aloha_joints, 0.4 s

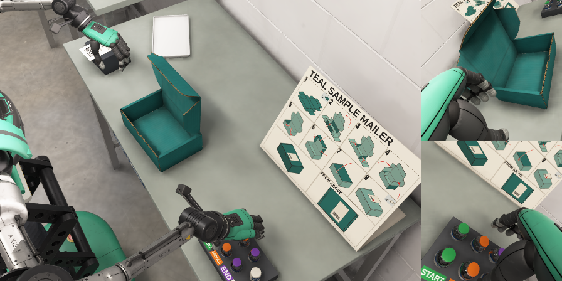R joints 67 91 -85 105 70 -34 25, 459 -448 920, 1 1 -100, 100 0 1, 95, tips 15 -9 124, 21 102 126, 4 102 125, -12 102 122, -27 99 105. L joints 15 71 -18 122 90 -51 -13, 419 199 990, 0 -23 -97, -70 70 -16, 52, tips 15 -13 125, 21 -80 126, 4 -80 126, -12 -81 122, -27 -83 109. Torso joints 315. Base. Camera 166 -848 1947, 30 53 -79, 86 -51 -1
[0.258, 1.243, -0.311, 2.123, 1.567, -0.886, -0.221, 0.54, 0.015, -0.013, 0.125, 0.021, -0.080, 0.126, 0.004, -0.080, 0.126, -0.012, -0.081, 0.122, -0.027, -0.083, 0.109, 1.176, 1.593, -1.478, 1.832, 1.218, -0.597, 0.429, 0.99, 0.015, -0.009, 0.124, 0.021, 0.102, 0.126, 0.004, 0.102, 0.125, -0.012, 0.102, 0.122, -0.027, 0.099, 0.105, 0.315, 0.000, 0.000, 0.000]

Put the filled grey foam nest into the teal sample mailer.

[0.256, 1.245, -0.310, 2.124, 1.568, -0.884, -0.222, 0.54, 0.015, -0.013, 0.125, 0.021, -0.080, 0.126, 0.004, -0.081, 0.125, -0.012, -0.080, 0.122, -0.027, -0.083, 0.109, 1.109, 1.525, -1.518, 1.760, 1.130, -0.500, 0.498, 0.99, 0.015, -0.009, 0.125, 0.021, 0.102, 0.126, 0.004, 0.102, 0.125, -0.012, 0.103, 0.122, -0.028, 0.101, 0.104, 0.315, 0.000, 0.000, 0.000]
